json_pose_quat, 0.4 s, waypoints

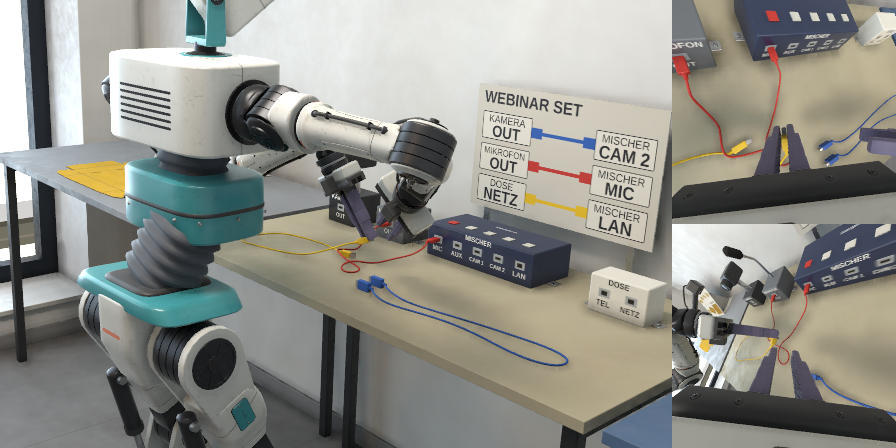R 398 -196 130, 44 68 -59, 13 -69 -71, 27. L 467 -77 73, 21 -46 -86, -27 -87 40, 12. Base. Camera -942 -1387 641, 68 68 -27, 72 -70 4
{"right": {"position": [0.398, -0.196, 0.130], "rotation": [0.390, -0.890, 0.031, -0.234], "gripper": 0.027}, "left": {"position": [0.467, -0.077, 0.073], "rotation": [0.225, 0.958, -0.110, 0.137], "gripper": 0.012}, "base": [0.000, 0.000, 0.000]}

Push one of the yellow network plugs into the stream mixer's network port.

{"left": {"position": [0.460, -0.087, 0.087], "rotation": [0.307, 0.941, 0.019, 0.143], "gripper": 0.000}}
